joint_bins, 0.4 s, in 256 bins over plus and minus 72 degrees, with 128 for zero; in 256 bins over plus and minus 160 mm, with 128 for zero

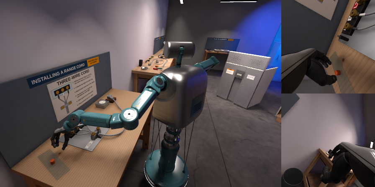R joints 43 109 -93 122 -71 -45 164, 376 -498 132, 65 2 -76, 76 -16 64, 18, tips 17 23 106, 17 70 108, 6 44 75. L joints -42 61 57 74 53 -50 -14, 229 823 95, -22 37 -90, -89 -46 2, 38, tips 15 -20 124, 24 -73 125, 6 -73 125. Torso joints 346. Base. Camera -474 868 723, 65 -61 -45, -67 -74 4

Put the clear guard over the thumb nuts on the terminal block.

128 128 128 128 128 128 128 49 128 128 128 128 128 128 128 128 128 145 138 99 100 128 148 128 101 128 128 128 128 128 128 128 128 128 128 128 128 128
